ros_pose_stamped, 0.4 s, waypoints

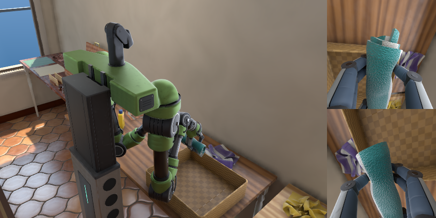R 419 -115 1021, 17 -2 -98, -97 14 -17, 18, tips 0 -18 146, 12 18 147, -12 18 147. L 419 32 1021, 17 1 -99, 98 4 17, 16, tips 0 17 146, 12 -16 147, -12 -17 146. Base. Camera -504 -915 1920, 57 66 -48, 76 -65 1
right_pose: {position: {x: 0.4194, y: -0.1148, z: 1.0215}, orientation: {x: -0.652, y: 0.753, z: -0.065, w: 0.058}}
right_gripper: {position: 0.0183}
right_thumb: {thumb_x: 0.0000, thumb_y: -0.0176, thumb_z: 0.1459}
right_index: {index_x: 0.0115, index_y: 0.0179, index_z: 0.1467}
right_middle: {middle_x: -0.0115, middle_y: 0.0177, middle_z: 0.1467}
left_pose: {position: {x: 0.4185, y: 0.0325, z: 1.0206}, orientation: {x: 0.690, y: 0.719, z: 0.063, w: 0.059}}
left_gripper: {position: 0.0161}
left_thumb: {thumb_x: 0.0000, thumb_y: 0.0168, thumb_z: 0.1459}
left_index: {index_x: 0.0115, index_y: -0.0160, index_z: 0.1466}
left_middle: {middle_x: -0.0115, middle_y: -0.0168, middle_z: 0.1464}
base: {forward: 0.0000, left: 0.0000, turn_left: 0.000}

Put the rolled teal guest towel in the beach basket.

right_pose: {position: {x: 0.4199, y: -0.1129, z: 1.0211}, orientation: {x: -0.656, y: 0.750, z: -0.062, w: 0.056}}
right_gripper: {position: 0.0145}
right_thumb: {thumb_x: 0.0000, thumb_y: -0.0156, thumb_z: 0.1452}
right_index: {index_x: 0.0115, index_y: 0.0165, index_z: 0.1464}
right_middle: {middle_x: -0.0115, middle_y: 0.0162, middle_z: 0.1463}
left_pose: {position: {x: 0.4194, y: 0.0331, z: 1.0203}, orientation: {x: 0.688, y: 0.721, z: 0.059, w: 0.057}}
left_gripper: {position: 0.0138}
left_thumb: {thumb_x: 0.0000, thumb_y: 0.0149, thumb_z: 0.1450}
left_index: {index_x: 0.0115, index_y: -0.0144, index_z: 0.1461}
left_middle: {middle_x: -0.0115, middle_y: -0.0160, middle_z: 0.1462}
base: {forward: -0.0122, left: -0.0663, turn_left: -0.001}
